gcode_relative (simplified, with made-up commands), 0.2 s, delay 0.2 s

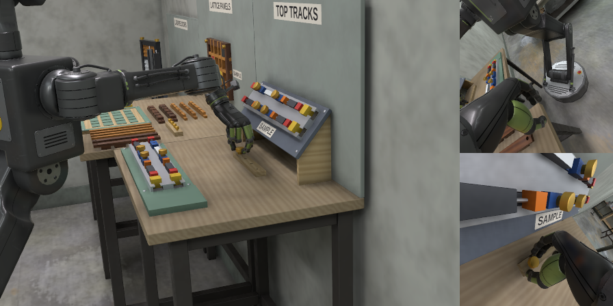R 582 -242 33, 0 0 -100, -11 -99 0, 33, tips 15 22 124, 24 70 125, 6 70 125, -10 40 66, -21 39 60. L 403 321 65, 0 0 -100, 66 75 0, 30, tips 15 -24 124, 24 -69 125, 6 -70 125, -10 -40 66, -21 -39 60. Base. Camera -781 -1276 516, 75 59 -28, 60 -80 -6

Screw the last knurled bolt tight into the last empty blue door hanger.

T1 G91 G1 X0.0 Y0.0 Z0.0 A0.0 B0.0 C0.0 S19.8
T1 M100 (thumb) 0.1 2.7 0.0
T1 M100 (index) 0.0 -2.7 0.1
T1 M100 (middle) 0.0 -2.7 0.1
